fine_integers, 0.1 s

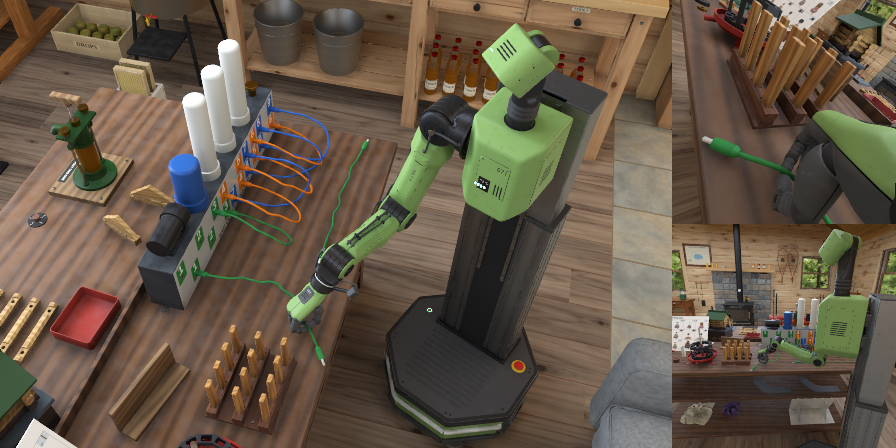R 523 -243 819, 8 7 -99, 93 -38 4, 0, tips 17 36 107, 19 51 108, 6 43 72, -10 40 64. Base. Camera 1197 396 2345, -50 -40 -76, -63 78 0
52312,-24346,81892,-25895,-17486,-1558,0,1747,3554,10675,1916,5087,10801,633,4322,7250,-977,4033,6432,0,0,0

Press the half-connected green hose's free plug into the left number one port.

52098,-25141,82030,-26097,-17470,-1513,17,1822,4642,10145,2103,4024,10172,633,4322,6960,-977,4031,6140,7,0,1
